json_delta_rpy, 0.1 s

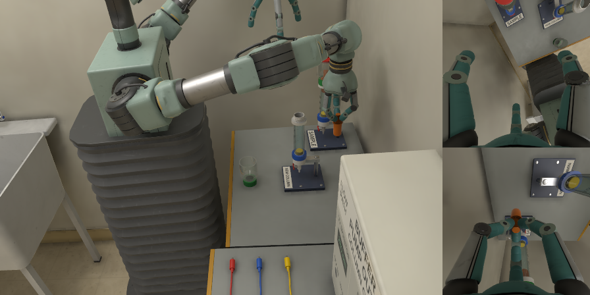R 594 -82 184, 1 0 -100, -82 57 -1, 9, tips 0 -12 146, 10 6 146, -12 6 146. L 446 97 409, 0 0 -100, 0 -100 0, 142, tips 0 82 147, 71 -41 147, -71 -41 147. Base. Camera 306 -1057 844, -5 80 -60, 99 -3 -12

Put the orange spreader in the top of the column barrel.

{"right": {"position": {"x": -13.3, "y": -3.4, "z": 22.5}, "rotation": {"roll": 0.0, "pitch": 0.1, "yaw": 6.7}, "grip": 0.00}}
